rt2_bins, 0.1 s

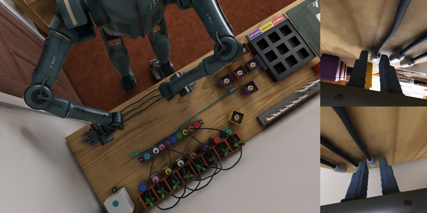R 471 -379 18, 16 -75 -64, 98 21 0, 19. L 352 179 17, -16 74 -65, -98 -21 0, 19. Base. Camera 563 -92 1040, -13 7 -99, 34 94 2

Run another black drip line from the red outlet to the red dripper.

0 128 128 127 128 128 128 211 128 128 126 128 128 128 211 128 128 128
